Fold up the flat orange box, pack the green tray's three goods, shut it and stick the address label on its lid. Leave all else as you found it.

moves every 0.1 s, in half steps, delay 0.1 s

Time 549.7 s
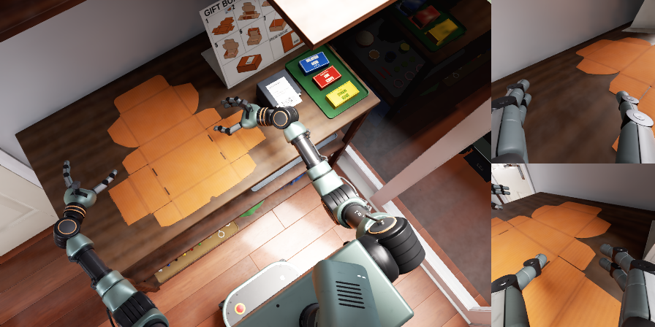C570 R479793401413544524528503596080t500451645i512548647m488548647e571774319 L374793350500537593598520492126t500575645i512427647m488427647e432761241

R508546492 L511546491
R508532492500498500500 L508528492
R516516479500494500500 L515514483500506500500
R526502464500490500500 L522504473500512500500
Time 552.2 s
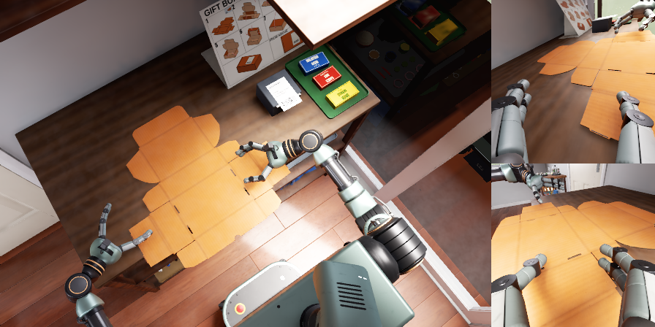C570 R495795353412541474471499596079t500451645i512548647m488547647e590780304 L410795305538530587585525454126t500576645i512427647m488427647e438769189

R446504433505464505500 L565500414514498502500
R448502434503464505500 L561508419514500502500
R450504439503466505500 L559520429512500501500
R456514449503472505500 L551546456
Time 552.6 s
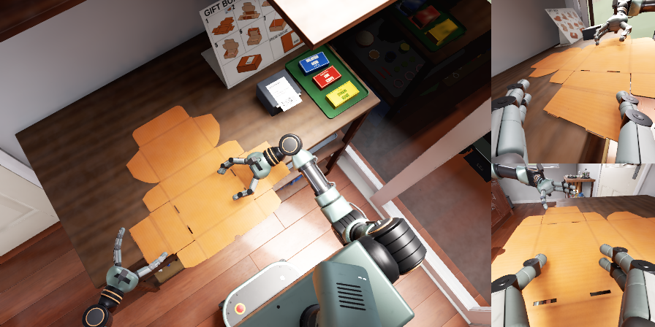C570 R484796338421538452447495584080t500451645i512548647m488548647e572782301 L423796288536523590585531458126t500576645i512427647m488427647e442760167

R465526459503478503500 L547564488
R483536479502488501500 L558544522502502501500
R498538493500496500500 L568506541
R504526499 L543462532498500499500
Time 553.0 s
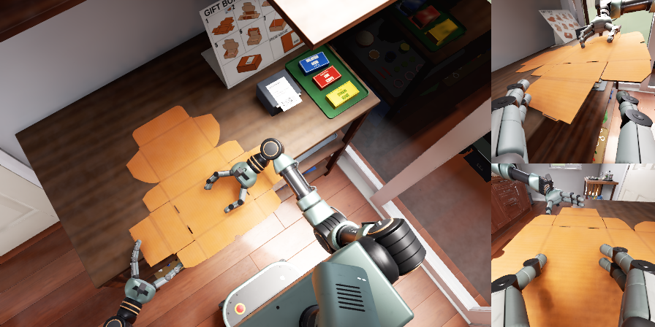C570 R477802331427537443436492576080t500451645i512548647m488547646e565781299 L435806287536520591585532459126t500576645i512427647m488427647e455769171

L510430517495498495500
L510424525494498492500
L531434546492498490500
Rt500499500 L556460561490498491500
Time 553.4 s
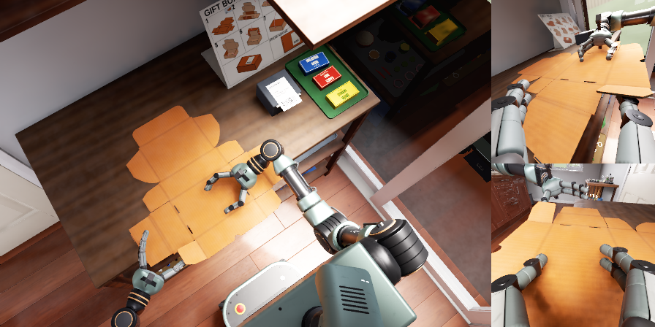C570 R477802331427536443436490576079t500452645i512548647m488549646e565781300 L440793293536522591587528459126t500576645i512427647m488427647e452767170

L572496563487498494500t500498501
Rm500499501 L564540553484498498500
Rt500499501 L553568541484498500500
L530554521489500501500
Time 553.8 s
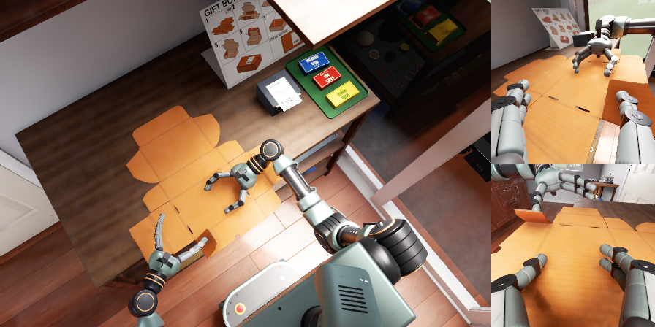C570 R477802331426536443436490576079t500451645i512548647m488548646e565781299 L453795304535529589588521458126t500575646i512427647m488427647e472780184

L507516504
Rt500498500 L482478489504500501500
L463452477510500503500
L448456461515500504500t500501499
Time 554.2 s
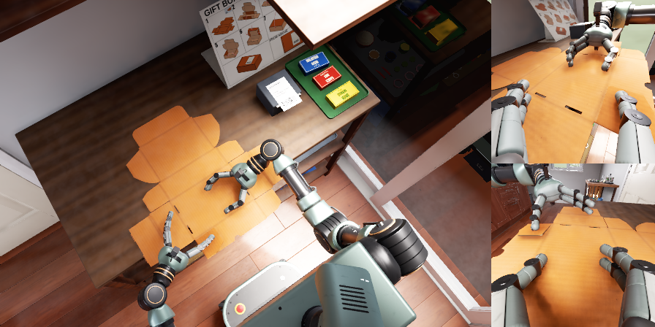C570 R477802331427536442436490576079t500451646i512548647m488548647e565781300 L454796304535530589589520458126t500574646i512427647m488427647e468778181

L443480449517500507500
L457514445517498513500
L476542450516496519500
L499562475508496515500
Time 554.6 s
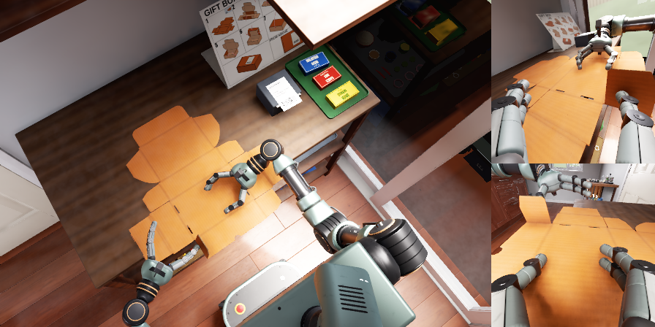C570 R477802331426536443436490576080t500451646i512548647m488548647e565781300 L444794294533522592587531461126t500575645i512427647m488427647e457768168

L516570502504498507500
L538546527
L553516539498500499500
L541484526494502490500
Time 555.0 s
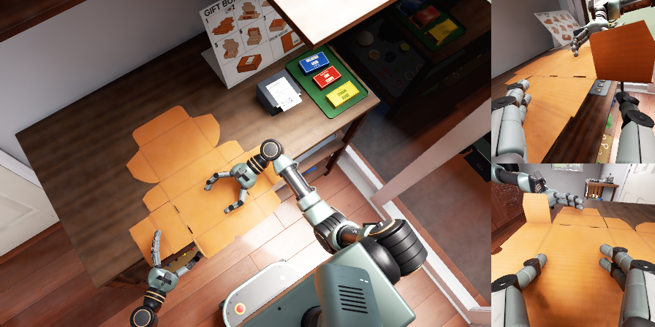C570 R477802331426536443436490576080t500451646i512548647m488548647e565781300 L449805295531520593586537464126t500575645i512427647m488427647e471776175

Rt500498499 L515468504491504479500
L495462503489506472500
L485460517488506470500
Rt500498500 L478466533488510470500
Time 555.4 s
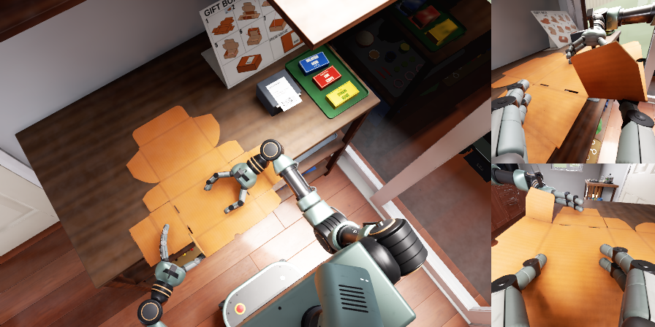C570 R477802331426536443436490576080t500451645i512548647m488548646e565781299 L452800297537521591589521459126t500576645i512427647m488427647e467776176

R504520499498500493500 L476476543488512474500t500499501
L473486546489510478500
L476494543492508483500
L484498529t500493503
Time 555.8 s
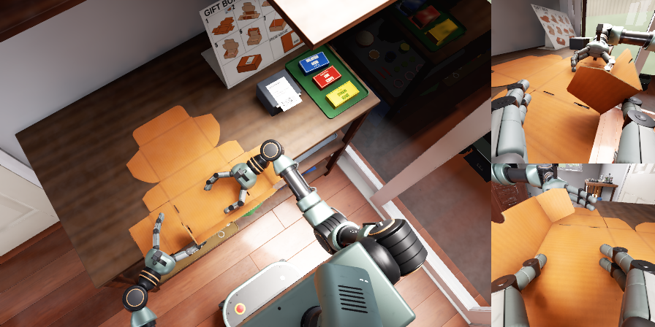C570 R477802331426536443436490576080t500451645i512548647m488548646e565781299 L447796305547521586587504451126t500581643i512427647m488427647e460779189

L492498514497500495500t500491504
Rt500498501 Lt500490505
L498500506t500489505
Rt500497500 L491498504499498498500t500492504i500504500m500504500
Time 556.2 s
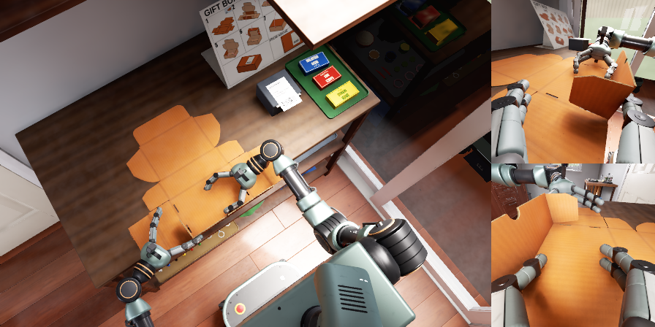C570 R477802331426536443436490577079t500452646i512548647m488549646e565781299 L446796307549521584586500449126t500580644i512427647m488427647e459779191

L455486492491502489500t500495502i500511500m500511500
R505520497t500496500m500497501 L420474482482508481500t500496501i500511499m500511499
Rt500495500 L411472499480510476500i500510499m500510499
R505520495501500496500m500495501 L428476528478510475500t500490503i500499500m500499500
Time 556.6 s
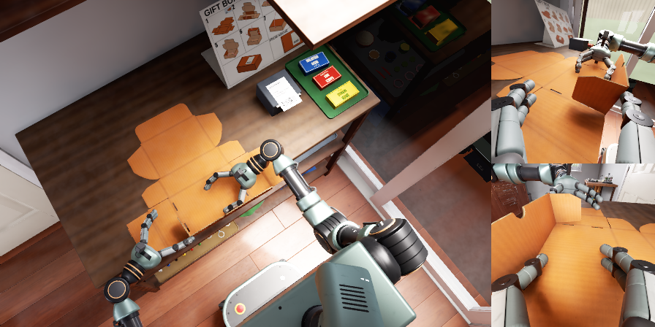C570 R477802331426536443436490577079t500453646i512548647m488551647e565781299 L435792305555523580583488446122t500577645i512438647m488438647e446775194

R507520496510500503500t500494500m500494501 L440476544478512475500t500487503i500502501m500502501
R507520496520498510500t500494499 L444476547478512475500t500497500i500502500m500502500
R508520494525498513500t500499500i500498500m500497500 L455486535477512477500t500493499
R507520496525498513500t500505500i500495500m500496500 L469498521479512478500t500493500i500503500m500503500
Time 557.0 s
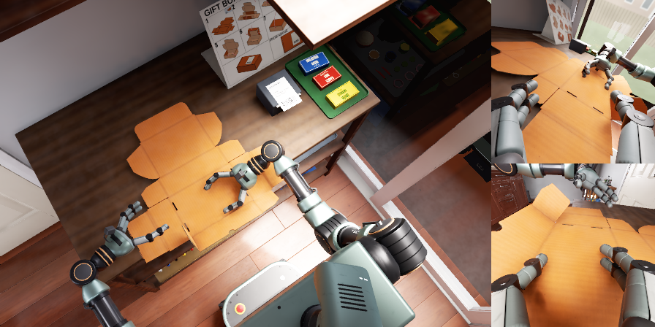C570 R477801331424536446437480575080t500452645i512548647m488549647e567782297 L423787314566523571574464443109t500567647i512441647m488441647e436772215

R507520498525500513500t500506500m500495500 L480506513479512478500t500481502i500513501m500513501
R506520500527502514500 L483512510479512478500t500497499i500500499m500500499
R504520501528502512500t500503500i500499500m500494500 L485516508477512477500t500501499i500500499m500500499
R503520503524502511500t500501500i500502500m500495500 L487516509479510478500t500505498i500494499m500494499
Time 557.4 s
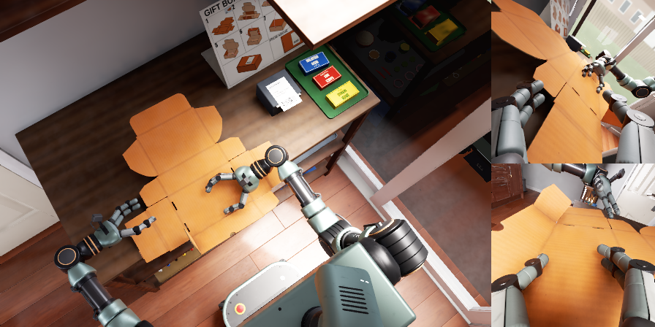C570 R478801330420535451440462570076t500454645i512543647m488552646e569783293 L419789315576521561560444444092t500556647i512446647m488446647e432766229

R503522505517502507500t500500501m500494500 L492510508487506486500
Rt500499500i500503500m500495500
hold
R500524508t500498500
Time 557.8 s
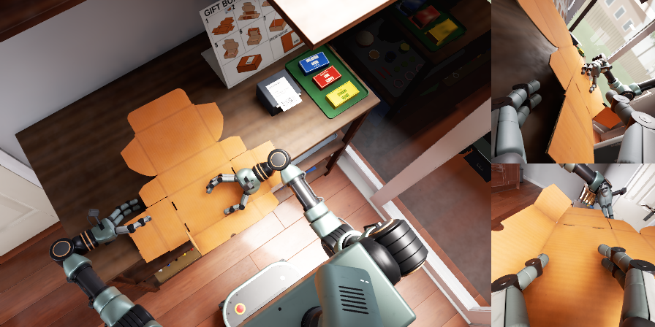C570 R478800329419535453442454567077t500454645i512545647m488552646e571784292 L417790316581519556553435446099t500559646i512443647m488443647e430763234

Ri500501500
hold
Ri500501500m500496501 L498502506
L498504508
L498504508
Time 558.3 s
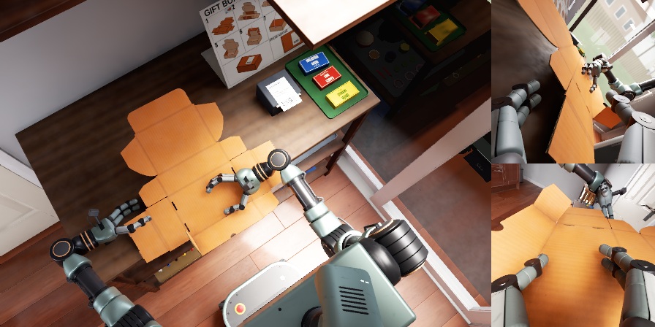C570 R478800329418535454442454567078t500454645i512547647m488551646e570784292 L417790316580519556553435446100t500559646i512442647m488442647e430763235

Rt500498501
hold
hold
L527502536500506500500
L551496564496508499500
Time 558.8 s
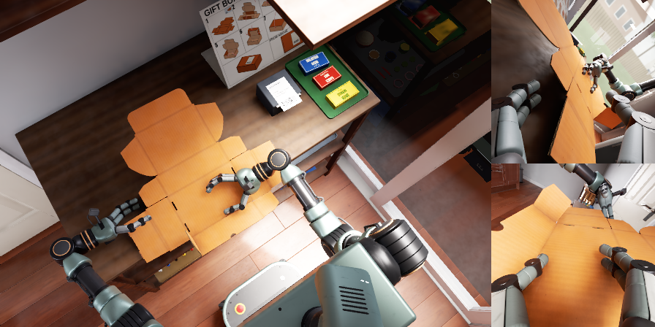C570 R478800329419535453442454567078t500454645i512547647m488551646e570784292 L418791317581519556553435446100t500559646i512442647m488442647e431762237

L543464549487502494500
L523432515479496494500
R500524506507502498500 L524422494487496501500
L543426493500498508500
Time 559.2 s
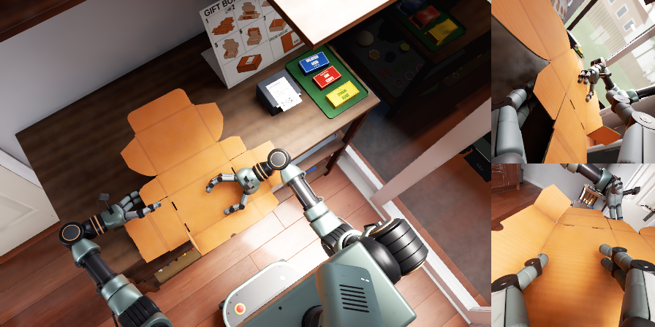C570 R478800329419534453442454567078t500453645i512547647m488551647e570784292 L426781324582523553551429452100t500559646i512442646m488442647e434766236

L568444510507500512500
L581466528508500515500
L578494542506500516500i500503501
L568518548501498519500i500504501
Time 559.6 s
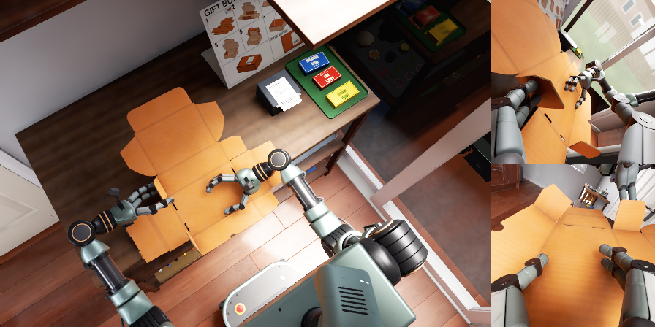C570 R478800329418535454442453567078t500454645i512547647m488551647e570784292 L441771327578529555558436450101t500559646i512440646m488442647e444772235

L551542547497496518500
Rt500499500m500496500 L536552541498496516500i500501500
L518538526
L500512508i500499500
